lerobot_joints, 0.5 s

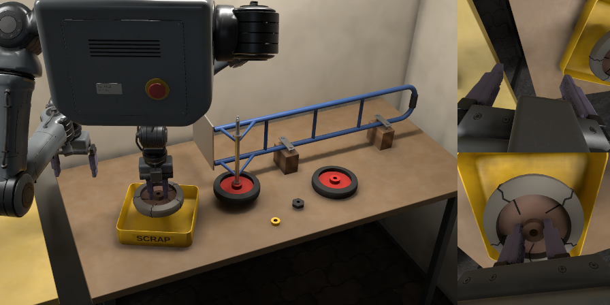R joints 63 -1 -126 90 -55 -27 -5, 250 14 110, 0 0 -100, 10 -99 0, 32. L joints -38 5 -6 132 7 -94 0, 217 236 216, 0 0 -100, 0 -100 0, 94. Torso joints 594. Base. Camera -1124 -209 1242, 81 1 -58, 1 -100 0
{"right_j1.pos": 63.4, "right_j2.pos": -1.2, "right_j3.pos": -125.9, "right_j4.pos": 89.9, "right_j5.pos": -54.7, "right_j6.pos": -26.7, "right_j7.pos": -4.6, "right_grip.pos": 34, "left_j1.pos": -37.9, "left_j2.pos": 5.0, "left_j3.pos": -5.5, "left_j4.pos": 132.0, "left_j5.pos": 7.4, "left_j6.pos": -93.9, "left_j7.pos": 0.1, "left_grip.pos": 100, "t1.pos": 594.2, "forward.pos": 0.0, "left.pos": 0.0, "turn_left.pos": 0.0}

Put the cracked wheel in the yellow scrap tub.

{"right_j1.pos": 54.4, "right_j2.pos": -1.8, "right_j3.pos": -126.0, "right_j4.pos": 76.6, "right_j5.pos": -48.8, "right_j6.pos": -27.5, "right_j7.pos": -16.0, "right_grip.pos": 0, "left_j1.pos": -37.9, "left_j2.pos": 5.0, "left_j3.pos": -5.5, "left_j4.pos": 132.1, "left_j5.pos": 7.4, "left_j6.pos": -93.9, "left_j7.pos": 0.0, "left_grip.pos": 100, "t1.pos": 594.0, "forward.pos": 0.1, "left.pos": 0.0, "turn_left.pos": 0.0}
